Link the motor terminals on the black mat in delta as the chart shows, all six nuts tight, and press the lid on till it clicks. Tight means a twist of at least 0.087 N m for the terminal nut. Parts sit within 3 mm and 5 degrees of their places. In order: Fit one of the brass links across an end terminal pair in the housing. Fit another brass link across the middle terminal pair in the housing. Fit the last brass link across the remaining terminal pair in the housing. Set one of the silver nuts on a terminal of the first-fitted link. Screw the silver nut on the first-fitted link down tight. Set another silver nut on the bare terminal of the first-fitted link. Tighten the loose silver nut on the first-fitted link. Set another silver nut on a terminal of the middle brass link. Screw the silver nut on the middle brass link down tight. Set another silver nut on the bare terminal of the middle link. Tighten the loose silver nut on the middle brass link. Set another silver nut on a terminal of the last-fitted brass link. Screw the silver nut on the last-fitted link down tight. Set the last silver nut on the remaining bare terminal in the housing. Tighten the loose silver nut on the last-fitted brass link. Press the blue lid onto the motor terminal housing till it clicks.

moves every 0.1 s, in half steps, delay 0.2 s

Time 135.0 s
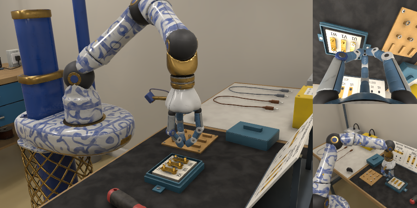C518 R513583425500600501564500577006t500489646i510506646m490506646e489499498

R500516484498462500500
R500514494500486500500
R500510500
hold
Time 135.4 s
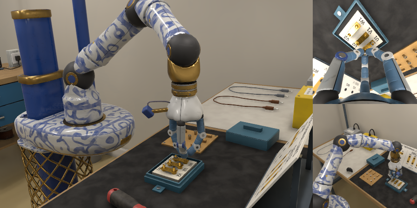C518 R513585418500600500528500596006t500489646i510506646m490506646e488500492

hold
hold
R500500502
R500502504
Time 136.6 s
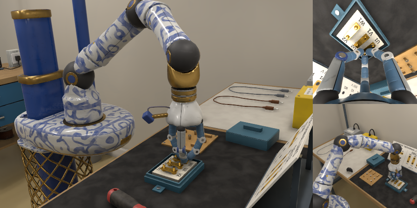C518 R513588419500600500528500596006t500489646i510506646m490506646e488501492

Rt500502499i498499499m502499499
Rt500501500i499500500m501500500
Rt500499500i501501500m499501500
Rt500498500i502501500m498501500
Rt500497500i503502500m498501500
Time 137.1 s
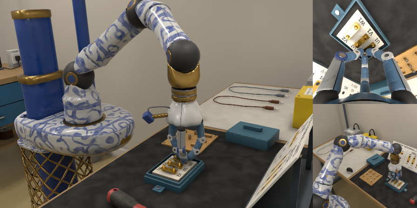C518 R513588419500600500528500596007t500488647i510506646m490506646e488501492

Rm498501500
hold
Ri502501501
R500496500i502501501
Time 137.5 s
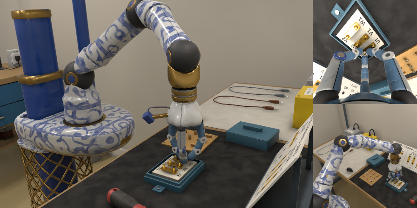C518 R513588419500600500528500596013t500485647i511507645m487507646e488501492

R500492500
R500490500
hold
hold
hold
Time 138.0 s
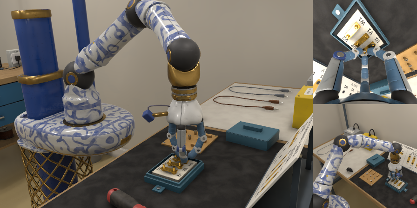C518 R513587419500600500528500596014t500485647i513508646m487507646e488500493

R500500500500510500500t500505499i496498500m504498500
R498500498500520500500t500505499
R498500498500516500500t500505500i496498500m504498500
R500502500500508500500t500504500i496498500m504498500
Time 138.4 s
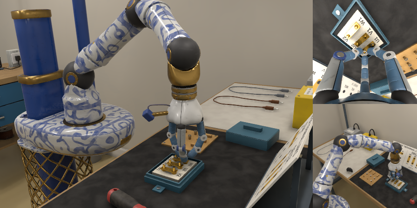C518 R513587419500600500532500595010t500487646i512507646m488507646e488500493

R500504500500516500500t500504500i496498500m504498500e508508506
R500506500500534500500t500501500i499499500m501499500
R500508500500566498500t500503498i496497497m505497497
R500508500500596498500t500505497i493496495m507495495e522522512
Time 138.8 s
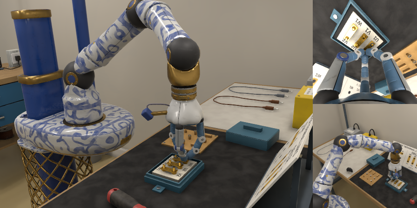C518 R513587419500600500540500591004t500491647i509505647m491505647e489501493

R500506502500610500500e526528514
R500506500500612500500
R500508500500612500500e522528510
R500508500502612500500e524532508
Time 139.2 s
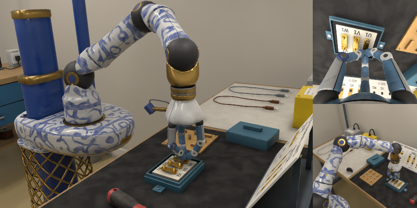C518 R513587419500600500590500544000t500493645i507503645m494504645e493506496

R500508500502612500500t500504498i493496496m507496496e522532508
R500508500500614500500t500505498i492496496m508495496e520530508
R500508500500614500500e518528508
R500508502500612500500e518528506
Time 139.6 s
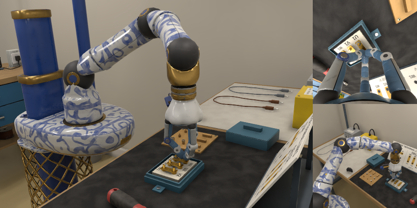C518 R513587419500600500594500466000t500494645i507504645m494504645e497511498

R500508502500612498500e516526506
R500508502500612498500e516530504
R500510500502612500500e514530502
R502510500502612500500t500505497i491495495m508494495e514528500
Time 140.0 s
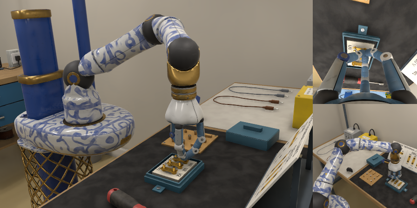C518 R513587419500600499549499413000t500494645i507504645m494504645e500515499

R500510500500614500500e514528502
R500510502500614500500e512528504
R500510502500612500500m508495495e510526502
R502510500500614498500e510526502
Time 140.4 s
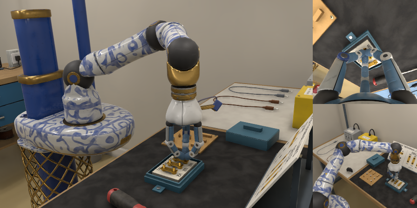C518 R513587419500600500462499407000t500494645i507504645m494504645e503521500

R502510500500614498500e510526500
R502510502500614500500e510524500
R502510500502612500500e508524500
R502510500500612500500e508524500
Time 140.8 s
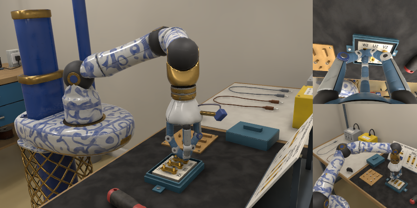C518 R513587419500600499407500464000t500494645i507504645m494504645e505526500

R500510500500612500500e508526500
R500510500500612500500e506522500
R500510500500612498500e506520500
R500510500500606498500e506520500
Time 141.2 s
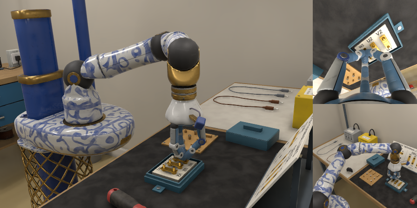C518 R513587419500600500409500541000t500494645i507503645m494504645e506530500

R502510500502568500500
R502510500502528500500
hold
hold
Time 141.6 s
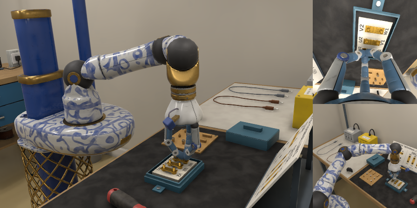C518 R513587419500600500448500585000t500494645i507503645m494504645e506532499

R500506500
R500502500t500502499i495498497m504497497
R500500500500488502500t500496501i501501500m498501500
R500500500500472500500t500492502i506504502m493504502
R500500500500438500500t500492502i506504502e498492500
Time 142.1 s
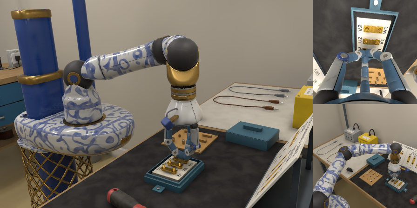C518 R513587419500600500448500585000t500493645i507504645m494504645e506532500

R500500500500406500500t500493501m495503501
R500500500500388500500t500498500e496486500
R500498500500386500500
R500498500500386500500e494482500
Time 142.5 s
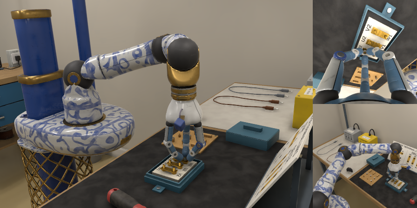C518 R513587419500600500413500549014t500484647i513507647m487507647e506529500

R500498500500386500500
R500500500500386500500e494482500
R498500500500384500500
R500500500500384500500e492480500
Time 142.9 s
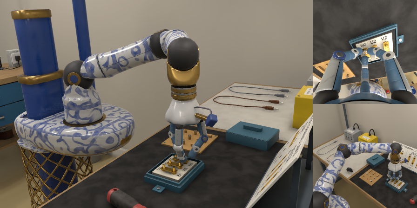C518 R513587419500600500405500469014t500484647i513508647m487508646e504525500

R500500500500386500500
R500500500500386500500e492480498
R500500500500386500500
R500500500500384502500e490478498
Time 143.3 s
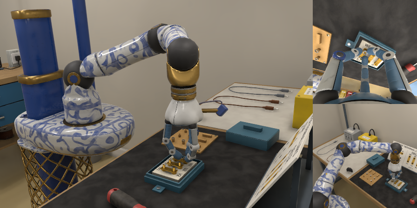C518 R513587419500600500458500409014t500484647i513508647m487508646e502520499

R500498500500386502500
R500498500500386500500e486476496
R498500498500384500500
R498500500500386500500e486476494
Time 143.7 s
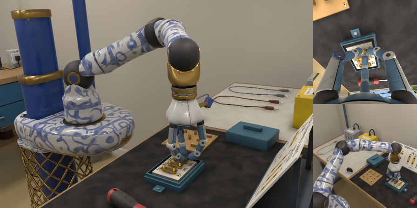C518 R513587419500600500539500408014t500484647i513508647m487508646e500515499

R500498500500386500500
R500498500500386500500e484476494
R500500500500386500500
R500500500500386500500e482478492
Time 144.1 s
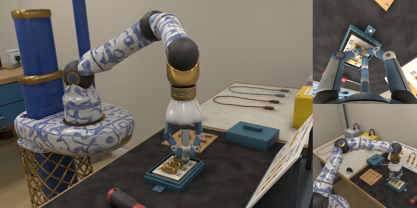C518 R513587419500600500594500467014t500484647i513508647m487508646e496509497

R500498500500386502500
R500500498498384502500
R500500500500384500500e478476490
R500500500500386500500
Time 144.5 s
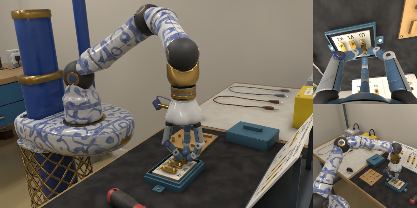C518 R513587419500600500588500547014t500484647i513508647m487508646e492504495

R500500500500394500500
R500498500500430500500e488488494
hold
hold
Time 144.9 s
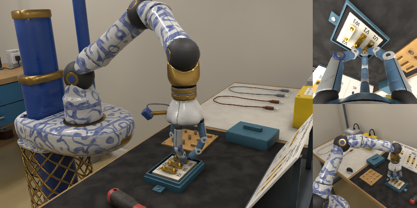C518 R513587419500600500531500595014t500485647i513508647m487508646e488500493

hold
R498502500500508500500t500503500i497498500m502499500
R500502502500512500500t500505500i495497500m504498500
R500502502500510500500t500505500
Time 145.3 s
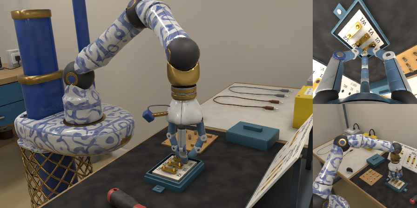C518 R513587419500600500526500597014t500485647i513508647m487508646e488501493

R500502500500506500500t500505500i495497500m504497500
R500506500500516500500t500500499i499499500m504497500
R500508500500536500500t500501500i498499499m501500500
R500506500500568500500t500505498i493496496m504497497
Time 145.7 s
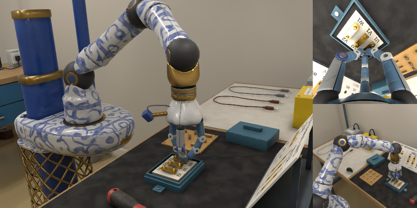C518 R513587419500600500533500594006t500489647i509506648m490506647e489501493

R500506500500596500500t500509496i489495494m508495494e522524512
R500506500500610500500t500511495i487493493m511493493
R500504500500614500500e524528512
R500504500500614498500t500509495
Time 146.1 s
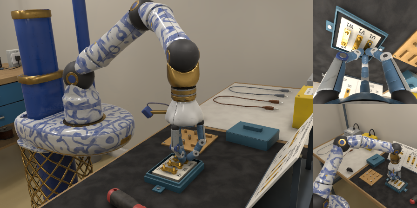C518 R513588419500600500576500565004t500490647i508505647m491506646e492505495

R502506500500614500500m510493494e524530510
R500508500502614500500t500504498i492496496m503497499
R500510500500614500500t500501500m505497498e522532508
R498510500500614500500t500502499i493496496m506497497e520532508
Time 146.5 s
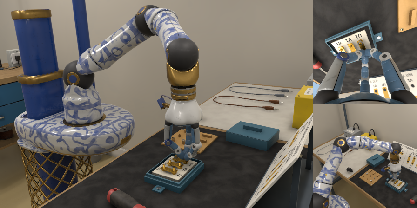C518 R513587419500600500599500489000t500494644i505503645m493504645e496509497

R498510500500616500500t500503499m507496496e520534506
R500510500502616500500t500504498i491494494m508495495e518532504
R498510502502614500500e516530504
R498510502500614500500e514526504
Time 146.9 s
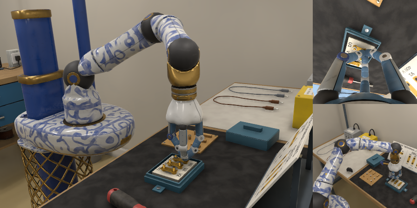C518 R513587419500600500560500420000t500495644i505504645m493504645e500515499

R498510502500614500500e514528506
R500510502500616500500e514530504
R500510502502616500500e512528502
R500510502502614500500e512528502
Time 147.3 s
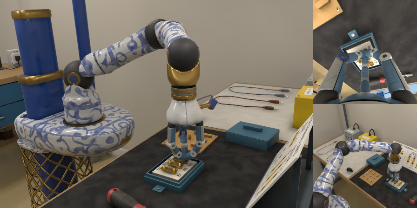C518 R513587419500600500483500401000t500495644i506504645m494504645e502520500

R500510502500614500500e512526502
R500510502500614500500e510526504
R500512502500614500500e510528502
R500512502502614500500e508526500
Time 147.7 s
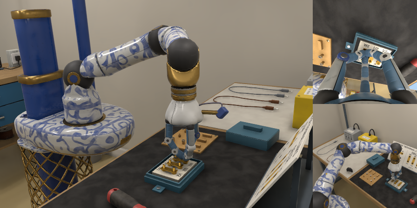C518 R513587419500600499417500445000t500495644i506504645m494504645e504525500

R500512502502616500500e508524500
R502512502502616500500e506520500
R502512502500614500500e506520502
R502512502500614500500e506522502
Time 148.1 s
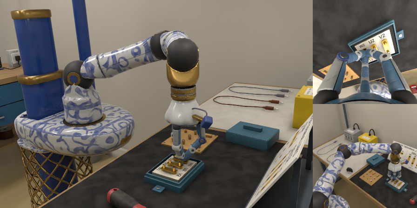C518 R513587419500600500403500523000t500495644i506504645m494504645e505529500

R502512502502606500500e506524500
R502512502502568500500
hold
R502512502500506500500
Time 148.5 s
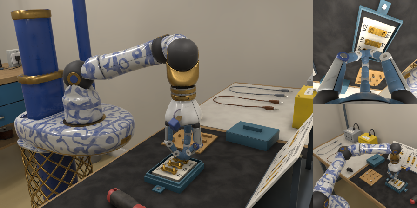C518 R513587419500600500445500584000t500494644i506504645m494504645e506532500

hold
hold
R502508502i491494495
R502504502502498502500t500501500i495496497m504497498
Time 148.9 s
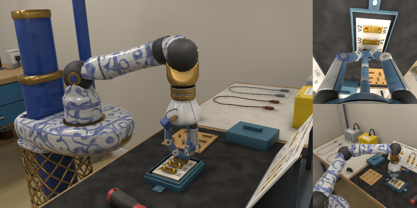C518 R513587419500600499450501587000t500494644i506504645m494504645e506532500

R502502500502488500500t500495502i502501500m498501500
R502502500502472500500t500491502i507503501m493503501
R500502500500438500500t500490502i508504501m494503501e498492500
R500502500500406500500t500492502
R500500500500390500500t500498501e496486500
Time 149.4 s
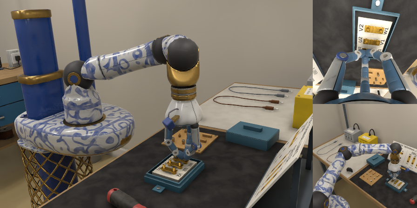C518 R513587419500600500438500579007t500488646i509505645m490506645e506531500

R500498500500388500500
R500500500500388500500e496484500
R498500500500386500500
R500500500500386500500e494482500
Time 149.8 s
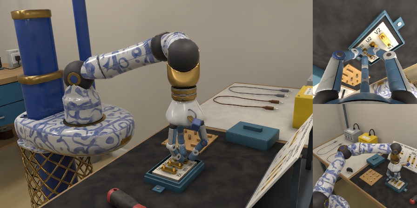C518 R513587419500600500401500513015t500484647i514508646m487508646e505527500

R500498500500386500500
R500498500500386500500e492482500
R498500500500388502500
R500500500500388500500e492480500
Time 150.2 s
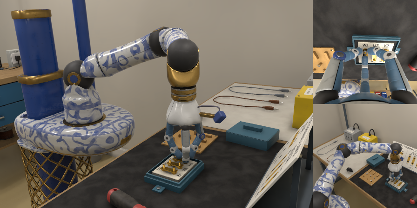C518 R513587419500600500423500436015t500484647i514508646m487508646e503523500

R500500500500388500500
R500500500500388500500e490478498
R500500500500386500500
R500498500500386500500e488478496
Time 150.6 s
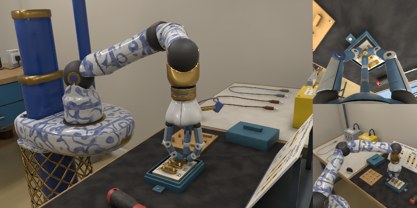C518 R513587419500600500493500400015t500484647i514508646m487508646e501518499

R500498500500386500500
R500500500500388502500
R500500498500388502500e486478494
R500500500500388500500
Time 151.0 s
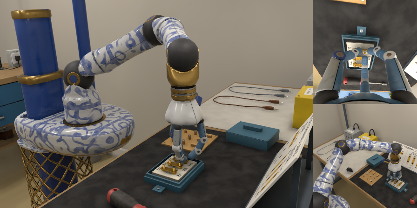C518 R513587419500600500561500421015t500484647i514508646m487508646e499514499

R500500500500388500500e484476494
R498498500500388500500
R500500500500388500500e482476492
R500500500500388500500
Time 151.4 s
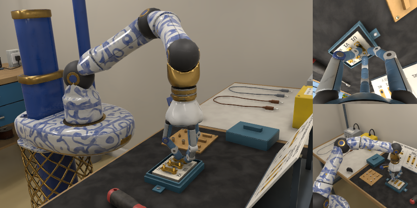C518 R513587419500600500600500500015t500484647i514508646m487508646e495508496

R500500500500388500500e480478490
R500498500500386500500
R500500500498394500500
R500500500498432500500e488488496
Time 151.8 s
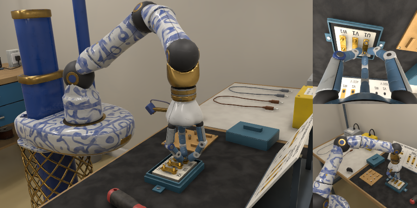C518 R513587419500600500569499572015t500484647i514508646m487508646e490503494

hold
hold
hold
R498498498500516500500t500504499i498499500m502499500
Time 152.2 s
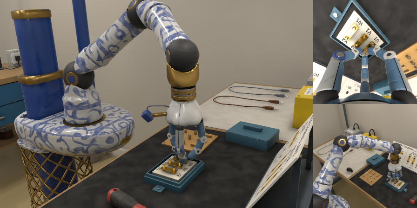C518 R513588419500600500535500594015t500484647i514508646m487508646e489501493

R500496498500528500500t500506499i496498500m504498500
R500498500500522500500t500505500
R500502500500510500500t500504500i496498500m504498500
R500506500500516500500t500504500i496498500m504498500
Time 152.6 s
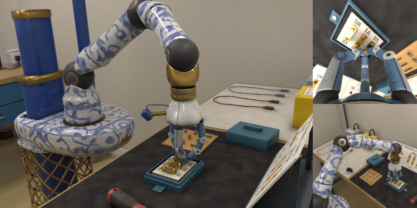C518 R513587419500600500546500589009t500489646i512507646m489506646e489501494

R500506500500534500500t500499500i496498500m499500500
R500506500500566500500t500502499i497499498m502498498e518518506
R500506500502594500500t500505497i494497496m507495496
R500504500502608500500e524528510
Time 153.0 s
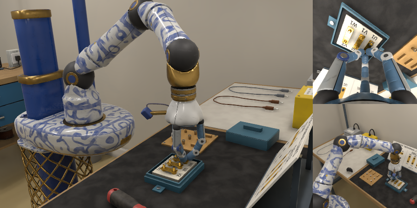C518 R513587419500600500561500579005t500490647i509505647m491506647e491503494

R500504500500610500500m506495497
R500506500500610500500
R500508500500610500500t500503499i495498497m505497497e520530510
R500508500500612500500t500503499i494497497m506496497e522534510
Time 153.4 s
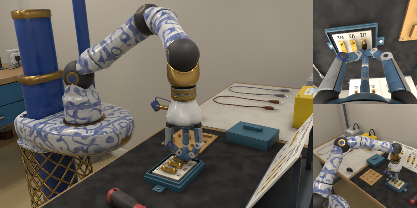C518 R513587419500600500599500515000t500494644i507503645m494504645e495508496

R500508502500610500500i493497496m507496496e520532508
R500508500500610498500t500504498i492496496m508495495e518528506
R500508500500612498500e518528504
R500508500502610500500e516528504
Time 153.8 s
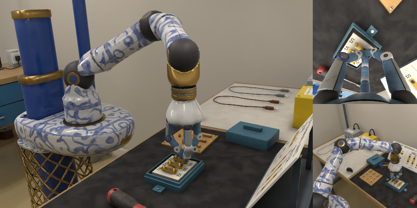C518 R513587419500600500580500440000t500495644i508504645m494504645e499514498

R500508500502610500500e514528504
R500508502500612500500e514528504
R500508502500610500500e512526504
R500508500500610500500e512526502
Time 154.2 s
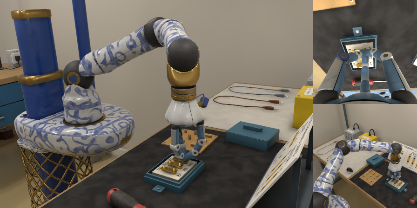C518 R513587419500600500514500401000t500494644i507504645m495504645e502519499

R500508500500612500500e512526502
R500510500500612500500e510524502
R502510500500610500500e510526502
R502510500500610500500e510526502
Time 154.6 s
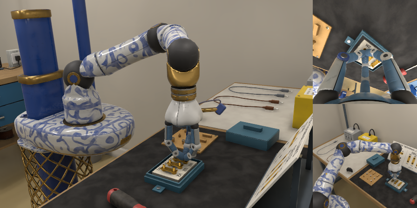C518 R513587419500600500439500420000t500494644i507504645m494504645e504523500

R502510500500610500500e508524502
R500510500500610498500e508524502
R500510500500612500500e508524500
R502510500500612500500e508524500
